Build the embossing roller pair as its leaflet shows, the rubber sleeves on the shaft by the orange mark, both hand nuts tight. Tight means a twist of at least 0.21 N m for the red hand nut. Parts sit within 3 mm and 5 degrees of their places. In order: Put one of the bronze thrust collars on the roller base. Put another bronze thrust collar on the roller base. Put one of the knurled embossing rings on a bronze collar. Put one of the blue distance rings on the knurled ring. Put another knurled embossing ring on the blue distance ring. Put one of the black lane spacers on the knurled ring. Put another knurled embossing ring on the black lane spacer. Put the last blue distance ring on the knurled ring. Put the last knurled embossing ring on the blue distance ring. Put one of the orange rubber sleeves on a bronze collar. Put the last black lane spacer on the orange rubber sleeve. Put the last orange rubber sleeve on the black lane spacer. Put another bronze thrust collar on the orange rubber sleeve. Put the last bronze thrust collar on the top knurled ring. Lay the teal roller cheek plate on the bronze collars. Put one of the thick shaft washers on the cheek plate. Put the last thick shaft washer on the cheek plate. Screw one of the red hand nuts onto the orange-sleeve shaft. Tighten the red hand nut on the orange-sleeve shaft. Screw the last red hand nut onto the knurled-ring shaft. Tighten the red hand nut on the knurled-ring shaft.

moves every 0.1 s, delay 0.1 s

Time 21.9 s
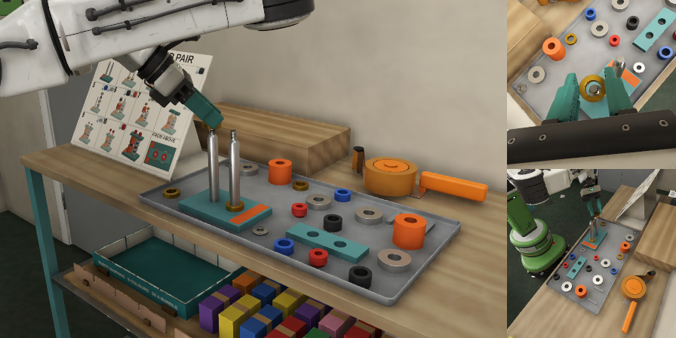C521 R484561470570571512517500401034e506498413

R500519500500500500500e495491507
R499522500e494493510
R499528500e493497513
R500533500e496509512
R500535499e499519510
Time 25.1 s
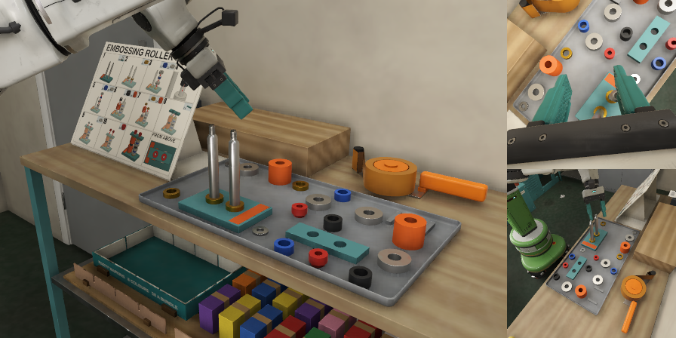C521 R503555470562578505508500400062e506483399

R554529503500504504500
R549536503500503504500
R545541504500503504500
R539546503500503503500
R532548502500502503500
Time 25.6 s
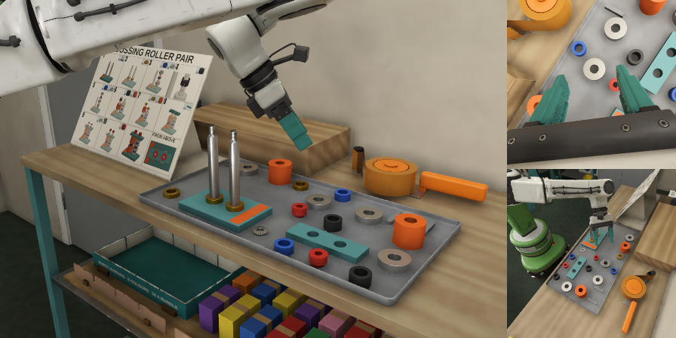C521 R529574471556583501502500400062e511498394

R522542502500501502500
R512532501501501501500
R504518501
R501506500500500500500
hold
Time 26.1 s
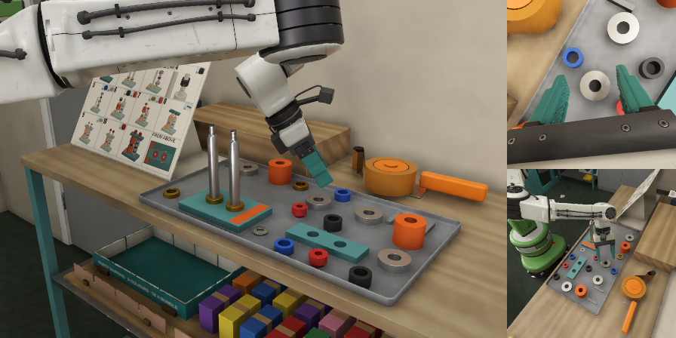C521 R536588471555584500500500400062e513508395

R499500500
hold
R500506500
R500517500
R500525500
R500525500
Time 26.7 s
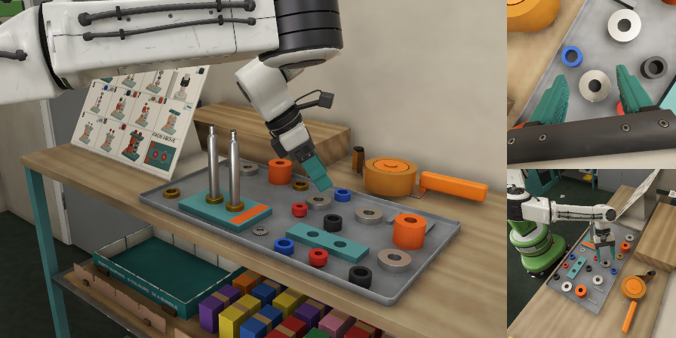C521 R536591471554584500500500400062e513510396

R499521500
R499514500
R500507500
hold
hold
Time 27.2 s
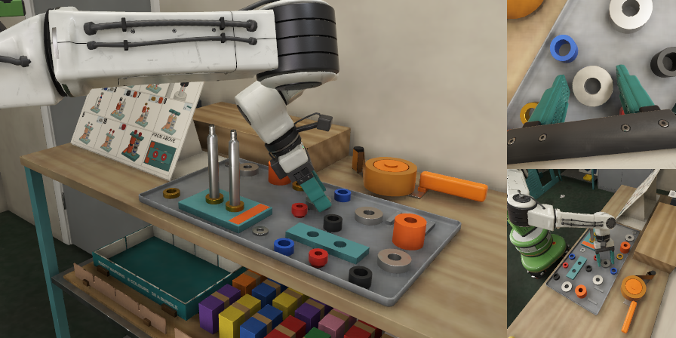C521 R536601471555584500500500400062e512516397

R500500499500500500477
hold
hold
hold
hold
hold
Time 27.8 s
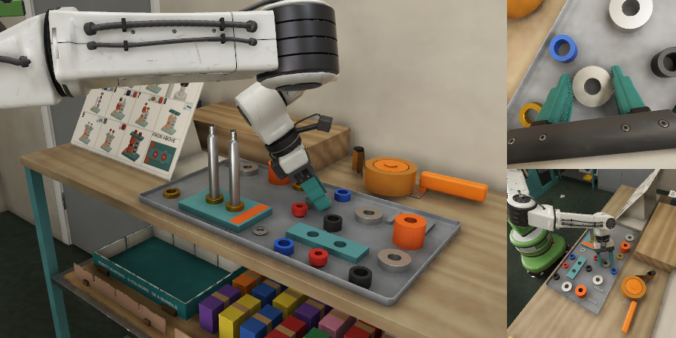C521 R536601471555584500500500400050e513516397

hold
hold
R498486500
R496471500
R487456500
R476449499
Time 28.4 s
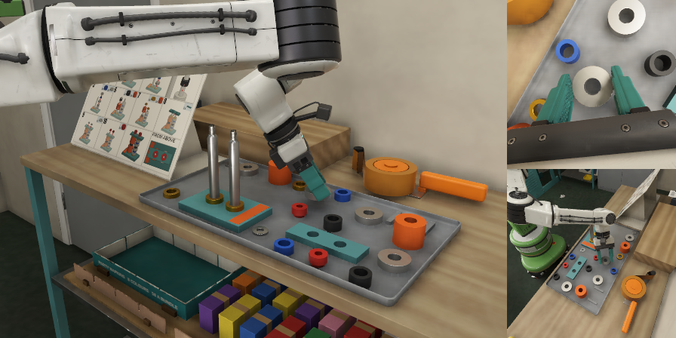C521 R533591471554584500500500400050e513510396

R466447499e496463498
R462450498e494465502
R458454498500501500500e492468506
R455457497
R452460497
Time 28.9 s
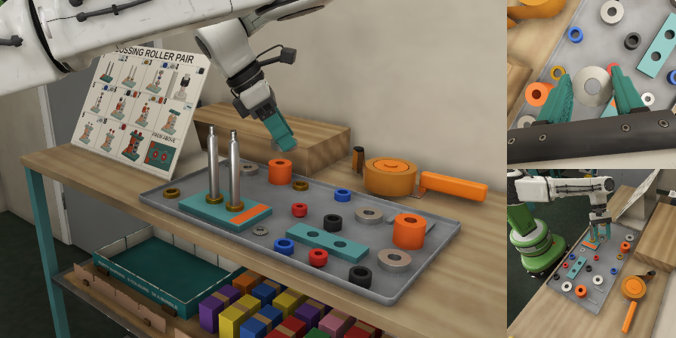C521 R513566470555584500500500400050e509492397

R449463498
R446469498
R447477498
R458492498
R471505498
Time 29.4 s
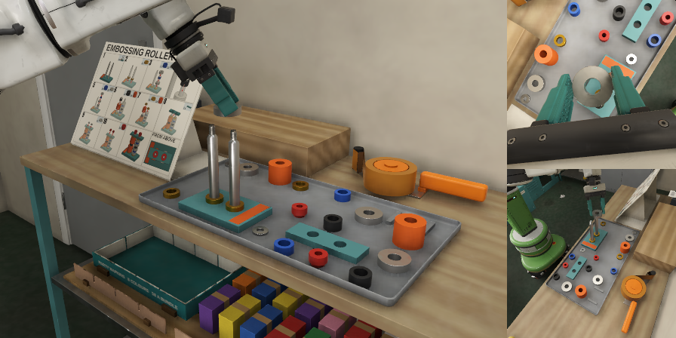C521 R487552470555584500500500400050e504483406

R485508499
hold
hold
hold
R500507500
R500514500
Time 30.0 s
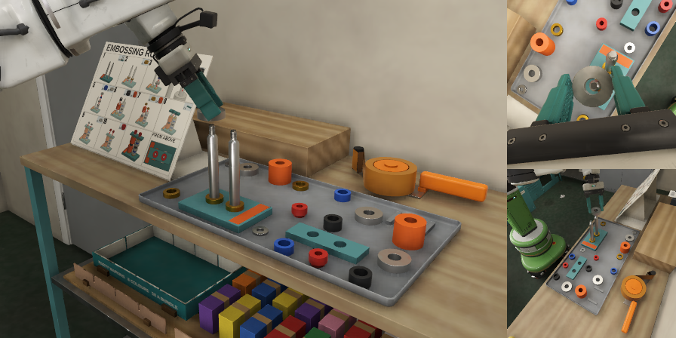C521 R484555470555584500500500400050e503485409

R500517500
R499517500
R499518500
R500519500
R500522499
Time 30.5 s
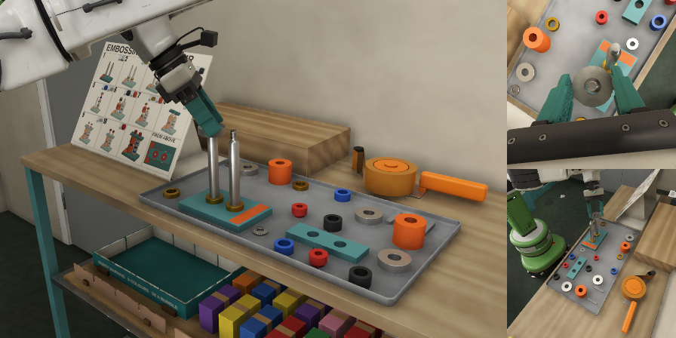C521 R484564470555584500500500400050e504489411

R500527500
R499532500
R499534500
R500535499
R500534499
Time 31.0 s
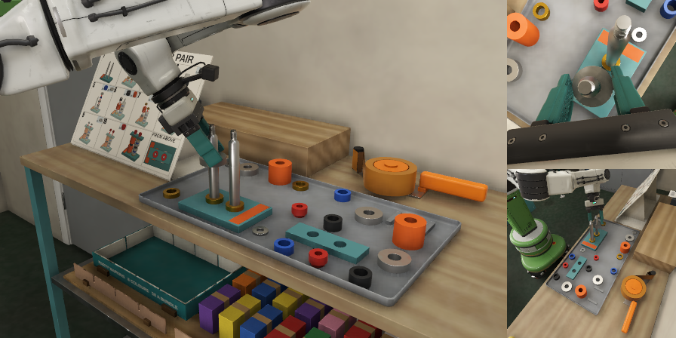C521 R484581470555584500499500400050e505502415

R499529500
R499523500
R500516500
R500510500500500500514
R499504499500500500509
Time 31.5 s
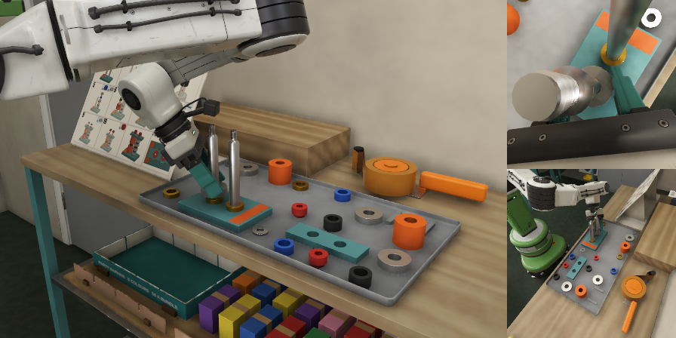C521 R484594470555584500500500400050e505509418

hold
R500499500
hold
hold
hold
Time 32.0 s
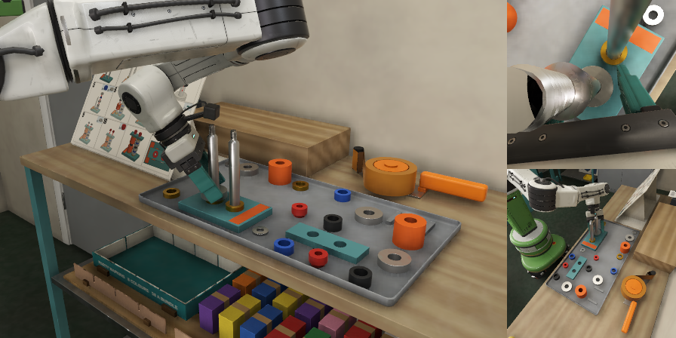C521 R484595470555584500500500400059e505509418

hold
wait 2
R492490500
R484477500500499500500
R483461500500496500500
R489449500500493500500
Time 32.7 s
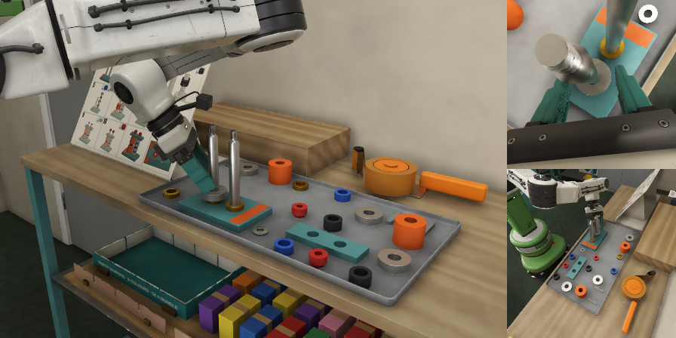C521 R479588470555584501501500400059e504507419

R497442501500492500500
R505441503499490500493
R521448506499489500500
R537459507500488500500
R550477509500488500500
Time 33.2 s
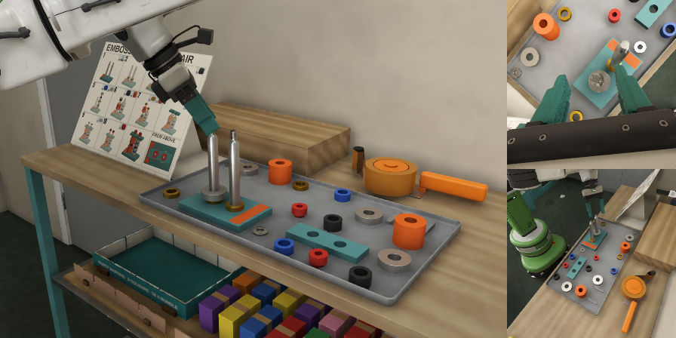C521 R486558472553584511521499402059e505486404

R557494510501487500486
R559509509501487500500
R559517508501486500500
R557524508500486500500
R555528508500487500500
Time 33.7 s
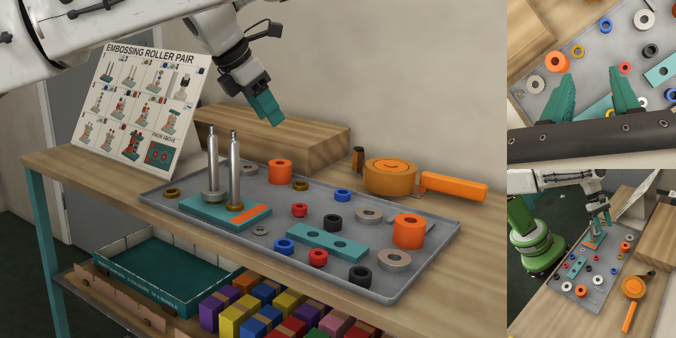C521 R516562476549584523544500410045e511492386

R553532508501488499500
R551535507501488499500
R548539507501489500500
R544540506501490500500
R533535504500493500500
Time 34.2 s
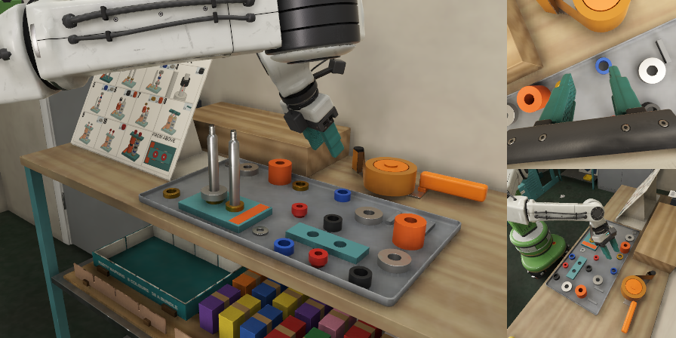C521 R543580479543584533561500421045e515509380

R521528503500496500500
R509516503
R502507500501499500500
R499501500
hold
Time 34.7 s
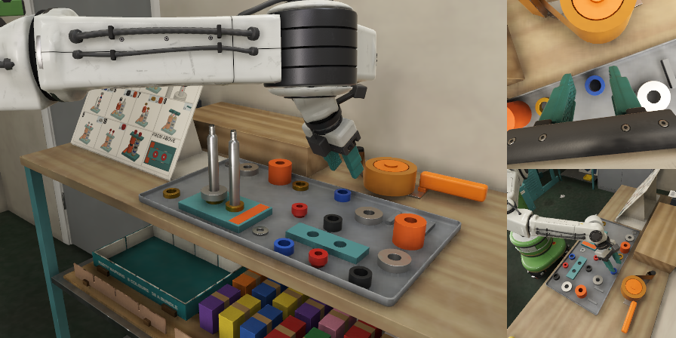C521 R549588480541584535564500423045e515515381

hold
hold
hold
R499499500
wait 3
R500512500
R500523500e500509504
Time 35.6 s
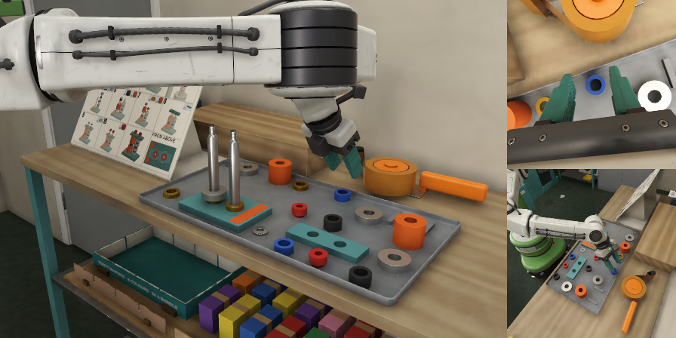C521 R548589480541584535564500423045e515516381

R499527500
R500522500
R500518500
R500511500
R499505500
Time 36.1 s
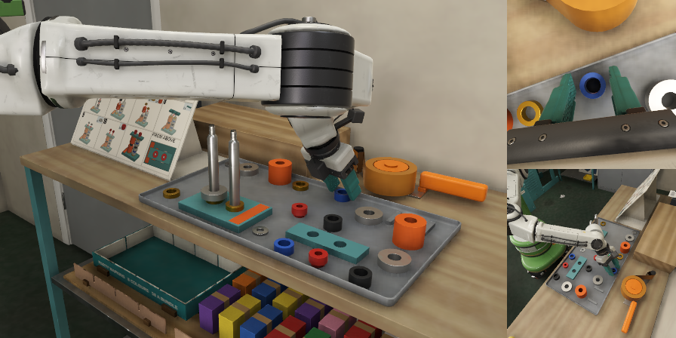C521 R548601480541584535564500423045e515521383

hold
hold
R500499500500500500477
hold
hold
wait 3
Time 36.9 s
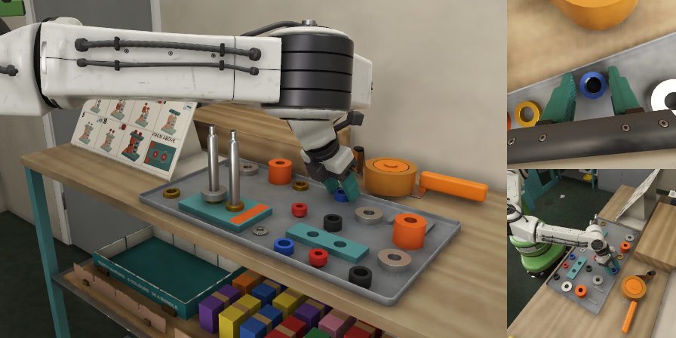C521 R548601480541584535564500423039e514522383

hold
hold
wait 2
R499489499500501500500
R495478499500503500500
R484467497499509500500
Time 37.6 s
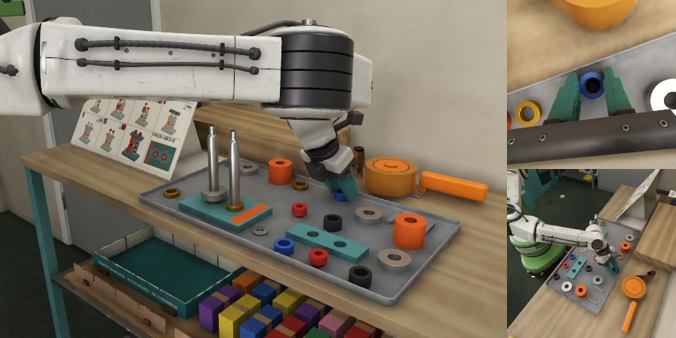C521 R548598480542584535563500423032e515519382

R472462495499516500500
R463459493500522500500
R458459492500525500500
R456460491499528500500
R454462491499530500500
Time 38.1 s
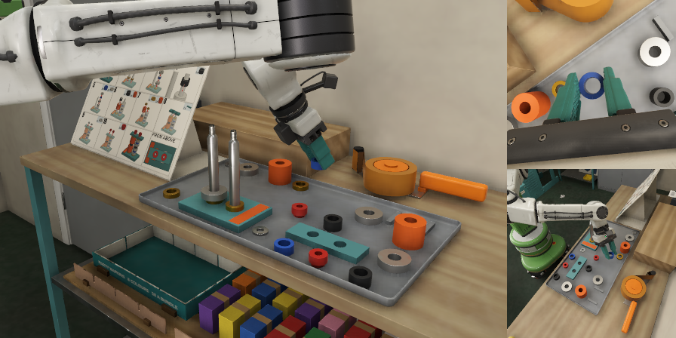C521 R531578477551584519534501406032e513504389

R453464491499531500500
R452466491499530500500
R450468491499530500500
R448471490499529500500e482477536
R447476490499527500500e479475536
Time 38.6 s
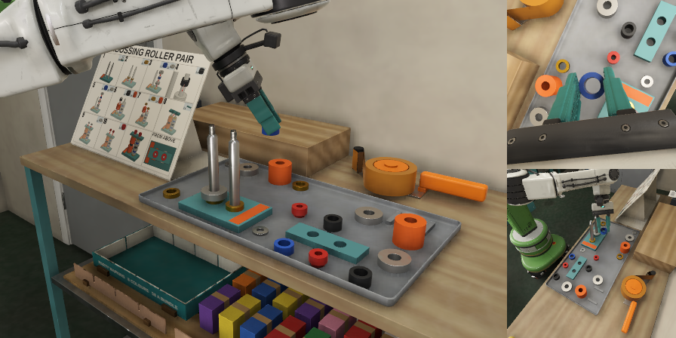C521 R506561473553584490480501402032e507493407

R447481490499524500500e480478531
R456490491499518500500e483483524
R467497493499511500500e488490517
R482501496500506500500
hold
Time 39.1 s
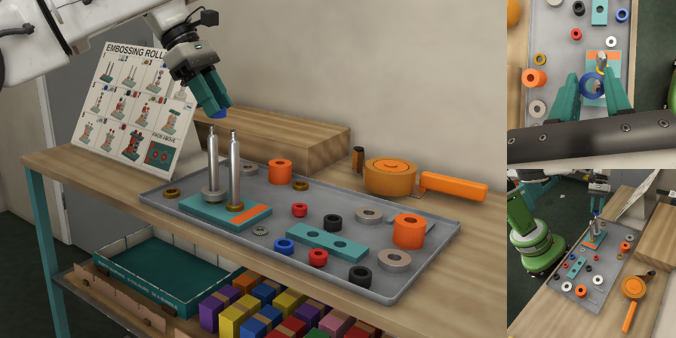C521 R484554469548584473451500413032e500485418

R499500500
hold
hold
R500508500
R500516500500500501500
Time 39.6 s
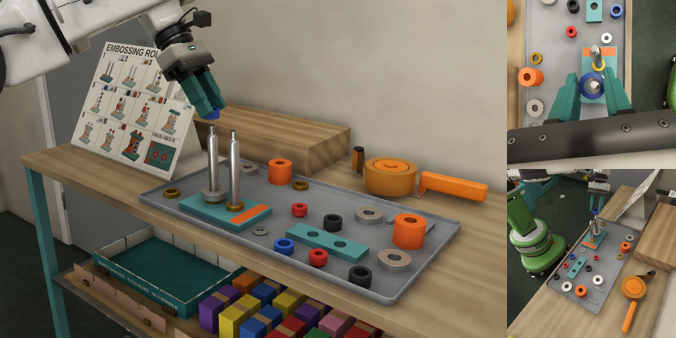C521 R483555469547584473450500414032e500486418

R500519500
R500519500
R500520500
R500521500
R499527500
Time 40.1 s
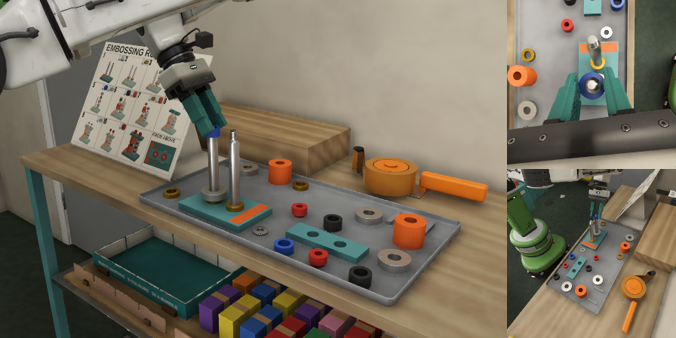C521 R483564469547584472449500414032e501491420

R499533500
R500537500
R500537500
R499534499
R499528500
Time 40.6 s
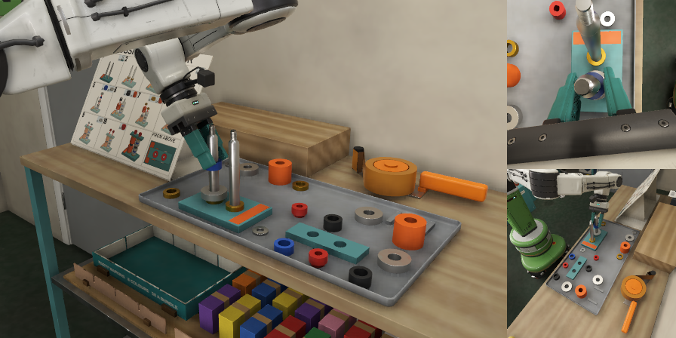C521 R483583469547584472449500414032e501504424

R499519500
R499511500500500500514
R500504500500500500509
hold
hold
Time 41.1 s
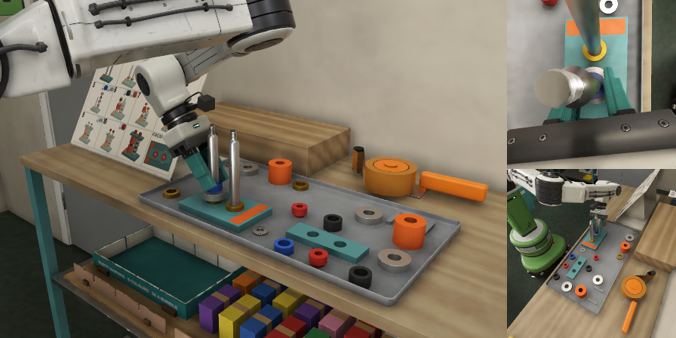C521 R483591469547584472450500414032e501508425

hold
hold
hold
hold
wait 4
R495488502
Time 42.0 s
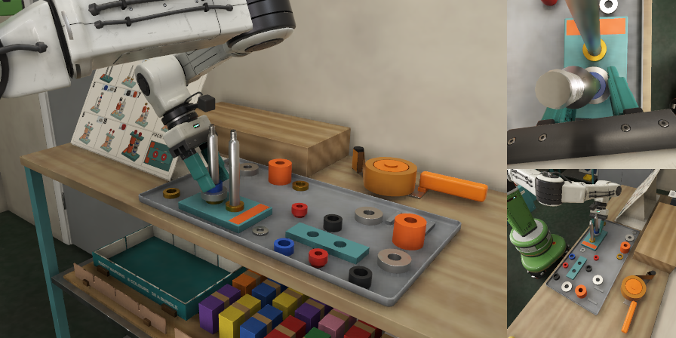C521 R483591469547584472449500414041e501508425

R489474506
R483460510e489471509
R482452511e485462510
R489446508e489461501
R501445503e495463490
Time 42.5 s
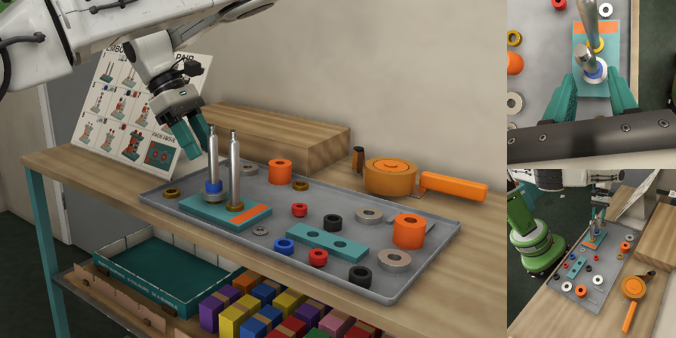C521 R476570473547584473450500414041e496493428

R520451498e502468479
R536460495500500500510e508475471
R550477491
R556492489
R558506488
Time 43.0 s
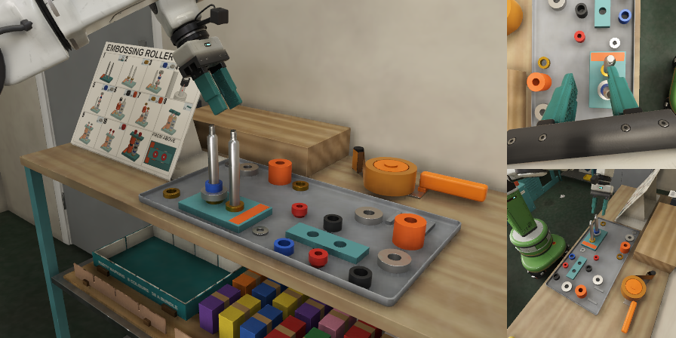C521 R496553470547584472450500414045e500482413

R557513488500500500517
R557519487
R556522487
R554525488
R552527489
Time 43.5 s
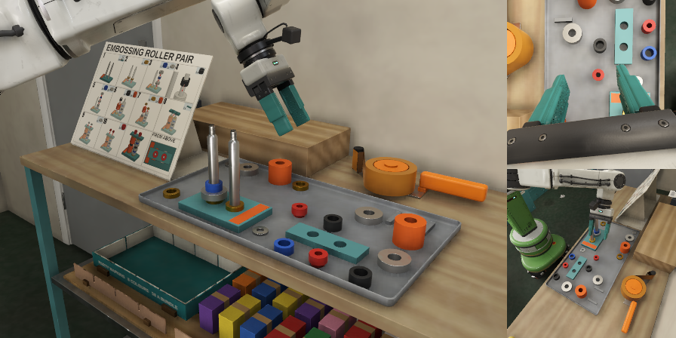C521 R526563463546584472449499414062e507488401

R551530489
R550533489
R547536489501499499500
R543537490
R533532493
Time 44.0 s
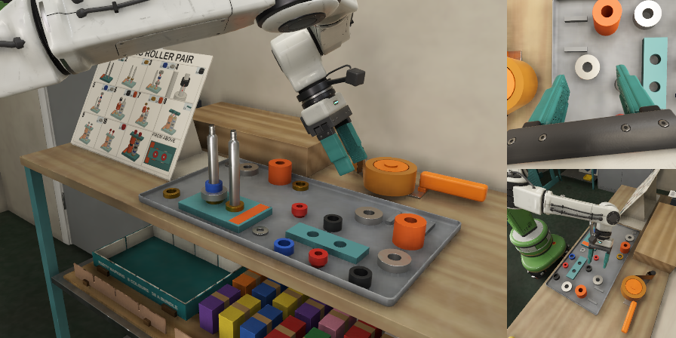C521 R551581456547584472450500414062e511501397

R521525496
R509514498
R503505500
hold
hold
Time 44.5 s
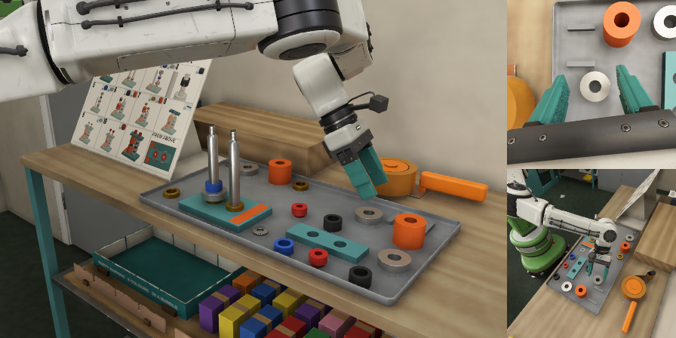C521 R557588455547584473450500413062e512506397

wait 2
R499511500
R499523500
R499527500
R500523500
R500517500
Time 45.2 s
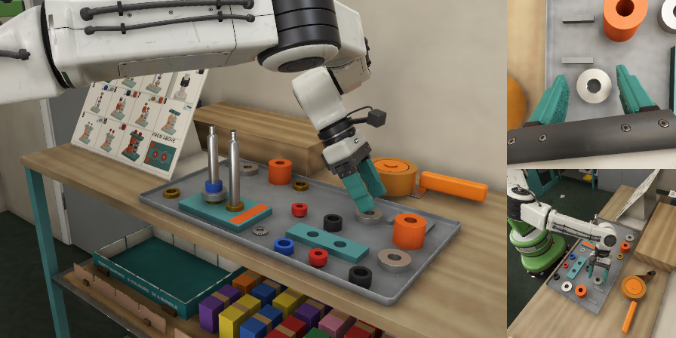C521 R557597455547584473450500413062e512512399

R499512500
hold
R500501500
hold
R500500500500500500477
hold
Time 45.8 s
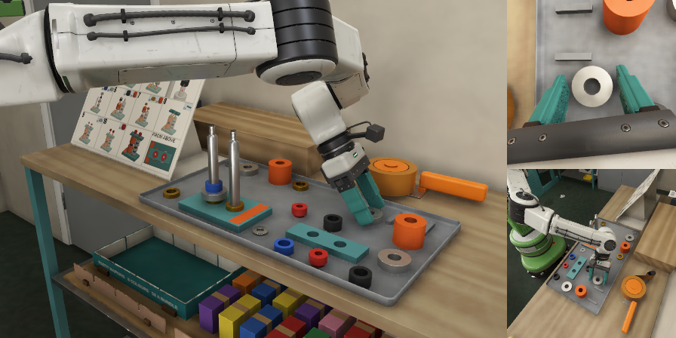C521 R557601455547584473450500413062e512514399

hold
hold
hold
hold
hold
hold
